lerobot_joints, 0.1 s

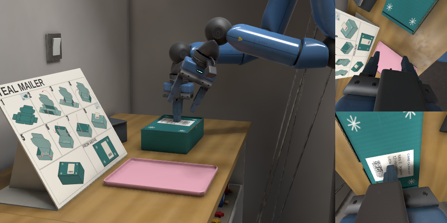R joints -33 13 78 -1 -90 -55, 452 22 81, 4 0 -100, 100 -3 4, 0. L joints 9 -24 129 5 -79 -81, 379 242 180, 44 -2 -90, -85 -31 -42, 60. Torso joints 834. Camera 83 1412 401, 27 -94 -20, -96 -28 0
{"right_j1.pos": -33.2, "right_j2.pos": 12.9, "right_j3.pos": 78.5, "right_j4.pos": -1.3, "right_j5.pos": -89.7, "right_j6.pos": -55.2, "right_grip.pos": 0, "left_j1.pos": 8.6, "left_j2.pos": -23.9, "left_j3.pos": 129.1, "left_j4.pos": 4.7, "left_j5.pos": -79.3, "left_j6.pos": -80.6, "left_grip.pos": 64, "t1.pos": 834.3}

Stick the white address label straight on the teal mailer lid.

{"right_j1.pos": -33.1, "right_j2.pos": 13.0, "right_j3.pos": 77.7, "right_j4.pos": -1.4, "right_j5.pos": -89.0, "right_j6.pos": -55.3, "right_grip.pos": 0, "left_j1.pos": 9.7, "left_j2.pos": -22.5, "left_j3.pos": 128.8, "left_j4.pos": 4.6, "left_j5.pos": -81.8, "left_j6.pos": -80.6, "left_grip.pos": 64, "t1.pos": 834.0}
